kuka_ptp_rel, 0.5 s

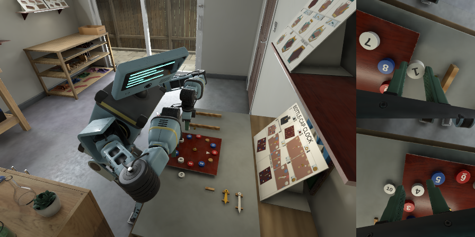R joints 140 43 -85 135 -69 93 72, 339 -154 959, 0 -1 -100, -36 93 -1, 37. L joints 130 30 -82 127 103 -96 -77, 360 87 929, -1 1 -100, -8 100 1, 29. Torso joints 327. Base. Camera 526 -755 1606, -21 78 -59, 97 24 -3

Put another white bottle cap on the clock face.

R: PTP_REL {A1 -1.62, A2 18.76, A3 0.43, A4 2.72, A5 -1.46, A6 4.63, A7 -15.46}
L: PTP_REL {A1 -0.09, A2 -18.33, A3 -0.61, A4 -28.21, A5 -3.78, A6 -2.26, A7 -26.19}
L: GRIP(24.4)
